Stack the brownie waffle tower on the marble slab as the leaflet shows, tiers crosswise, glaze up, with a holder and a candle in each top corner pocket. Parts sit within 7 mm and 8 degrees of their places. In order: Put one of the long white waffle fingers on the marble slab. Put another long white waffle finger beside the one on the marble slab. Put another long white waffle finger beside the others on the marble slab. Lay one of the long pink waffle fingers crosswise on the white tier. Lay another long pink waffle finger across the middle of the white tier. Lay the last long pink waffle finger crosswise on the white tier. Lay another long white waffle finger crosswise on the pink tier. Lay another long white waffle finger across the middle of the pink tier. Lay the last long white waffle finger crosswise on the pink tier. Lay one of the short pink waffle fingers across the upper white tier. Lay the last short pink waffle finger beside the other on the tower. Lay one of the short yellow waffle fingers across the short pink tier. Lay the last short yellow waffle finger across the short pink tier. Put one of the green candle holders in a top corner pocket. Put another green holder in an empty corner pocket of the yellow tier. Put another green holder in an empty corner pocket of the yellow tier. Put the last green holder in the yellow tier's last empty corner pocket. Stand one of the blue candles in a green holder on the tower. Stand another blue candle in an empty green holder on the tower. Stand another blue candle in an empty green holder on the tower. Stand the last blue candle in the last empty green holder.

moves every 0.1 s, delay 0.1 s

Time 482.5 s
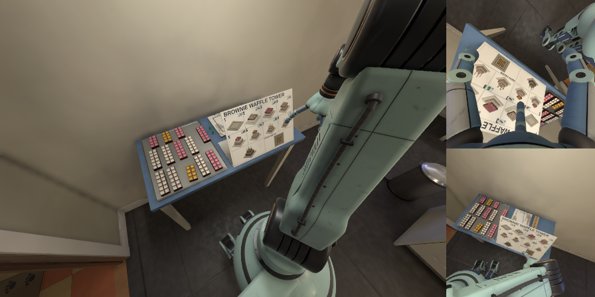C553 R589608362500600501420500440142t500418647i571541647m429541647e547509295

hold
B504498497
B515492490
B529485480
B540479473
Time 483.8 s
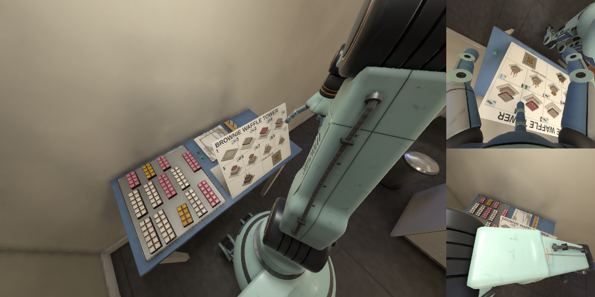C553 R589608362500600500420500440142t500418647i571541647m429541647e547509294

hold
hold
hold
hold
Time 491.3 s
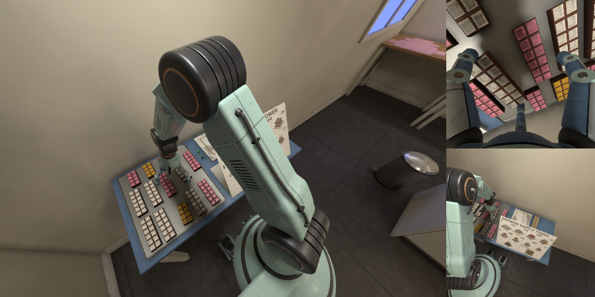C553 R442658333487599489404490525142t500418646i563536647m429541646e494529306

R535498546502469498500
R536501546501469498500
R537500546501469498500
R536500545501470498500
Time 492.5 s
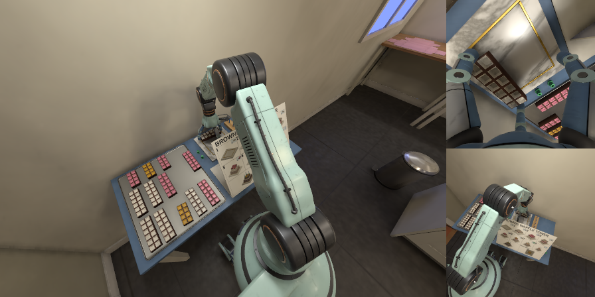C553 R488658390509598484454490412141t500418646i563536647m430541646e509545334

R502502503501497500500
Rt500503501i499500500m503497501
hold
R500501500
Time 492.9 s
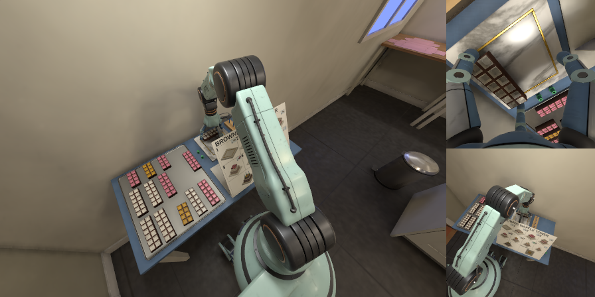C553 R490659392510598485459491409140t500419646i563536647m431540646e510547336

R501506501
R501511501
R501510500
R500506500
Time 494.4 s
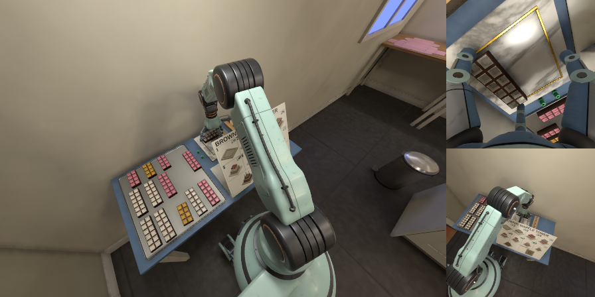C553 R490663392510598485459491409142t500413644i569540647m426543645e509549337

hold
hold
hold
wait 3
R499487498500501500500
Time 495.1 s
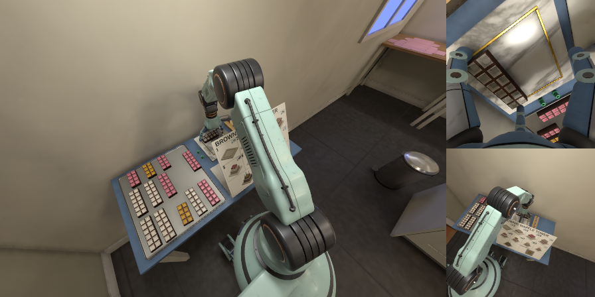C553 R490663392510598485459491409142t500411643i577544643m423544643e509549337

R496476493500505500500
R484478476502514500500
R472489457502522500500
R467495449502525500500
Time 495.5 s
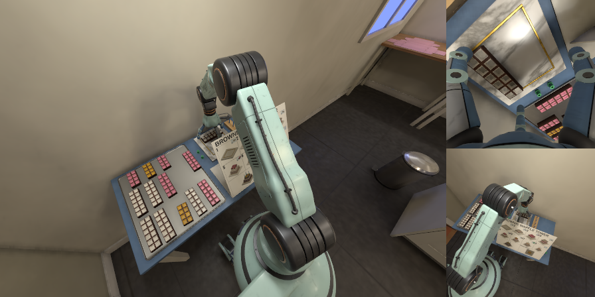C553 R487656387509599486449492414142t500411643i577544643m423544643e509542332

R468498447502526500500
R469500446501527501500
R470500444501527501500
R473500442500526501500
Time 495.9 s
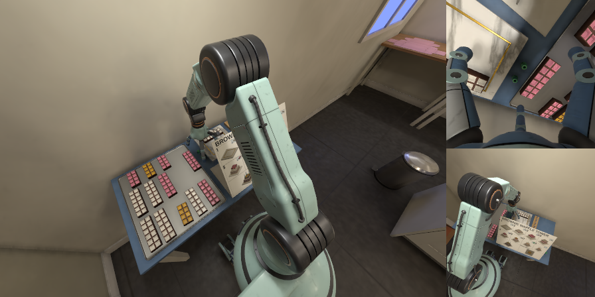C553 R472654364503599487420494440142t500411643i577544643m423544643e505532319

R477500441500526502500
R482500440499527502500
R487500440498526501500
R492500438498526501500
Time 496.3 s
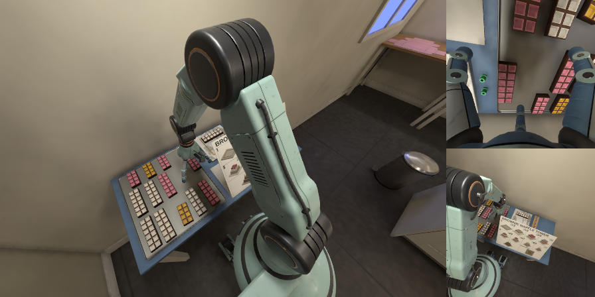C553 R462654338496599488403493477142t500411643i577544643m423544643e503524307

R496500436498526502500
R500501436498526502500
R503503441497525501500
R503510456497521501500
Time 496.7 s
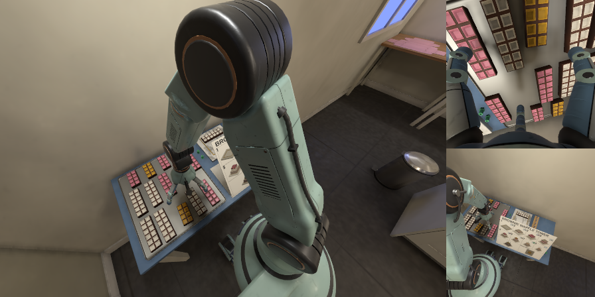C553 R460654310489599489402491517142t500411643i577544643m423544643e505518294

R502516473497515501500
R501512488498507501500
R500504497499502501500
hold
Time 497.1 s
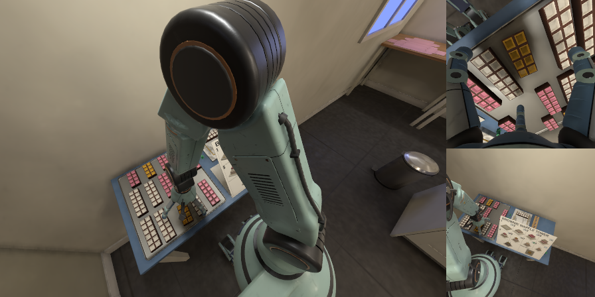C553 R461659297486598489409491539142t500411643i577544643m423544643e502518291

hold
R500506500
R501512500
R500513501
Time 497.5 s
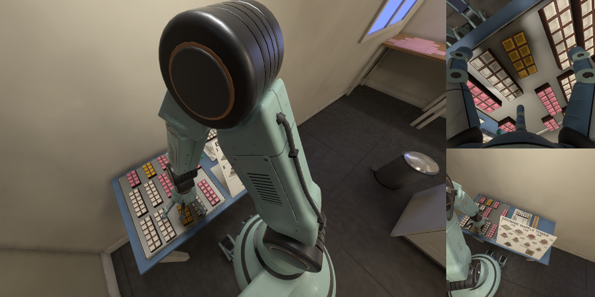C553 R461660297485598489409491540142t500411643i577544643m423544643e501518292

R500512500
R500509500
R500507500
hold
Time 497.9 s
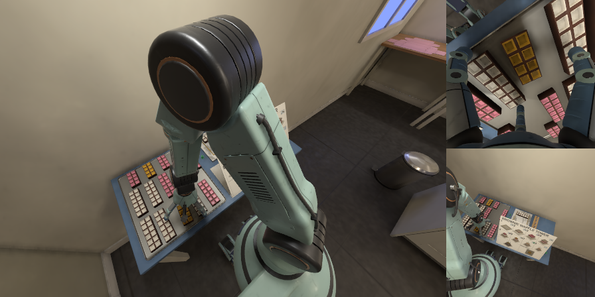C553 R461666297485598489409491540142t500411643i577544643m423544643e497522294

hold
hold
Rt500507504i491495504m509495504
hold
hold
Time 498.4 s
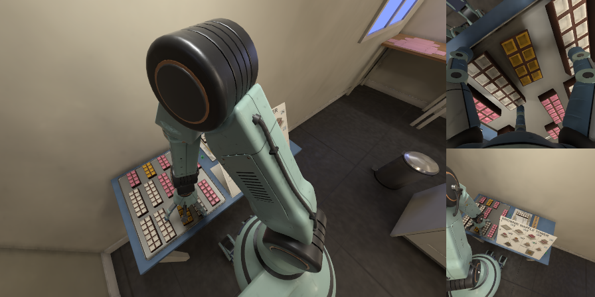C553 R461667297485598489409491539142t500413644i575543644m425543643e496522294

Rt500500499i495498502m506496503
Rt500500499m505496502
Rm504496502
Rt500501501m502497502
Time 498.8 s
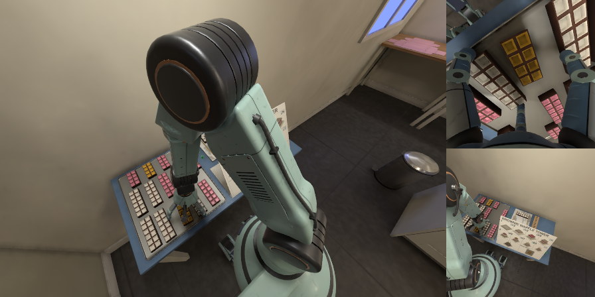C553 R461666297485598489409491540142t500414644i567539647m430541646e496522294

hold
hold
R500487500500498500500
R499474505500495500500
R499470523501487499500
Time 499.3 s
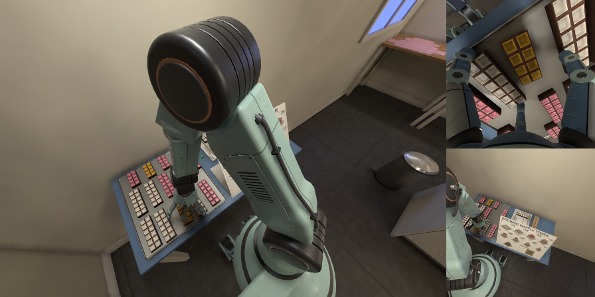C553 R461664297485598489408491538142t500414645i566539647m431540647e499521293

R498473544502478498500
R498484559503474498500
R499496563502474498500
R502500563502474499500
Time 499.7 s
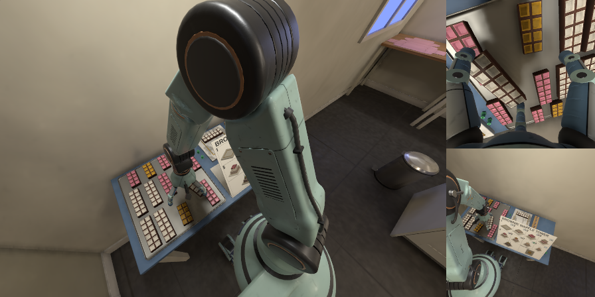C553 R460653314490599488401491510142t500414645i566539647m431540647e505518296

R506501564502473499500
R510501564501473499500t500505502i498498500m503497500
R513501562501474499500
R519501562501473499500t500503501
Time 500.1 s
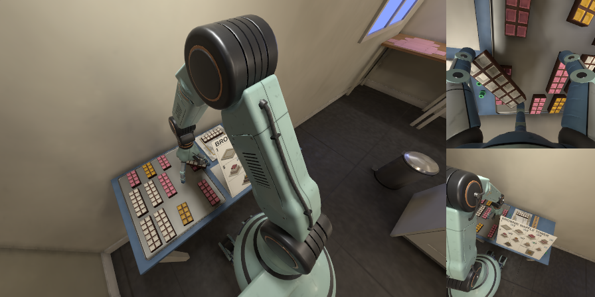C553 R463653341496599486405493471142t500415645i565538648m432540647e504525308

R524501559500473499500
R530500554499474499500
R537500550499474499500
R546501541499473499500
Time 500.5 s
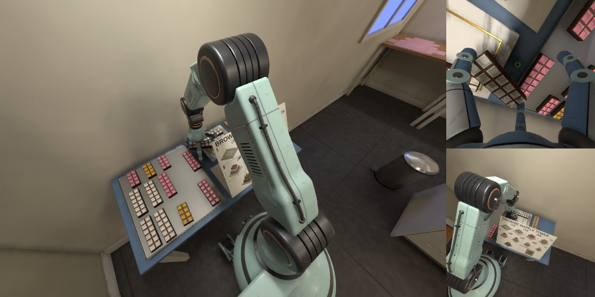C553 R474653367503599485424493435142t500416645i564537648m432539646e506533321

R551502532498474500500
R543507519498479500500
R528510508499486499500
R514508502500492499500
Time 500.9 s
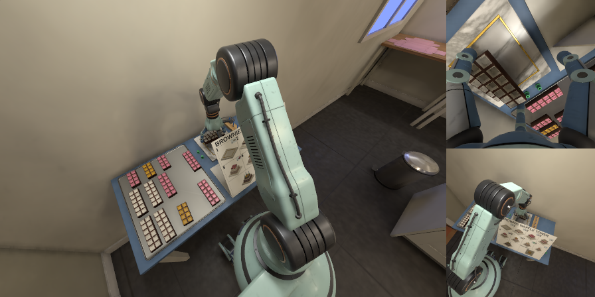C553 R493654381509598484453490412141t500416645i564537647m432539646e512537329

hold
hold
hold
R500506501
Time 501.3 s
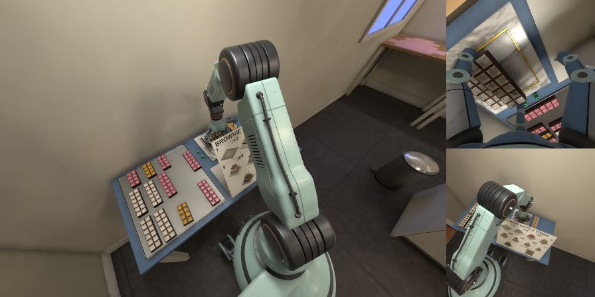C553 R497656382511598485459490409141t500416645i564537647m432539646e513538330

R500511501501499500500
R499512501
R498510502500500500500
R499508502
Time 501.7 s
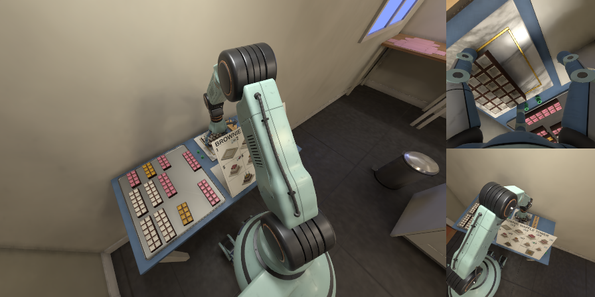C553 R497660382511598486460491409141t500416645i564537647m433539646e513540331

R499505501
R499502501
hold
hold
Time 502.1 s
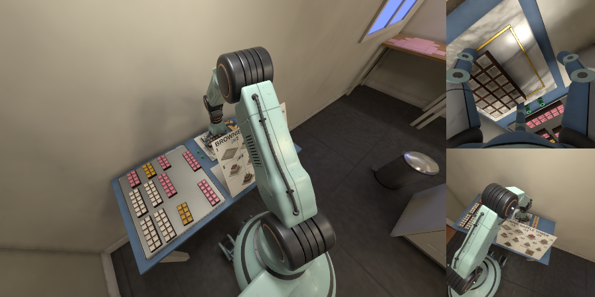C553 R496663383511598485460491409141t500416645i564537647m433539646e512542333

Rt500503502i499500500m503498501
Rt500501500m501499500
Rt500499500i501501500m499501500
Rt500496498i504502500m496502500
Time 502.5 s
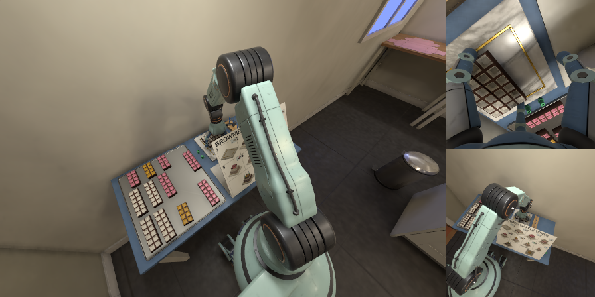C553 R496663383511598485460491409140t500417646i563536648m433539646e512542333

Rt500494497i506503500m495503499
Rt500493495i511506496m492504496
Rt500498498m494503497
hold
